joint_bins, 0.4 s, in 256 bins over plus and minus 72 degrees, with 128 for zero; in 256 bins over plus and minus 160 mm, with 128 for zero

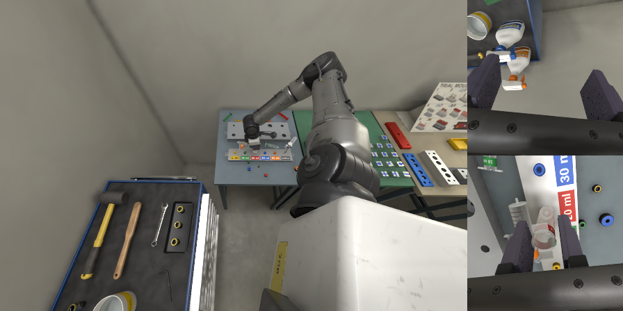R joints 25 90 -76 105 73 -57 4, 222 -566 106, -25 -8 -97, -32 95 0, 31. L joints 15 107 6 113 115 -103 24, 338 487 579, 0 0 -100, 0 100 0, 94. Torso joints 551. Base. Head -71 60. Camera 182 -63 824, 16 -48 -86, -95 -32 0

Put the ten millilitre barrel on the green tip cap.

130 137 131 136 133 122 128 59 128 128 128 128 128 128 128 255 128 128 128 128 128 128
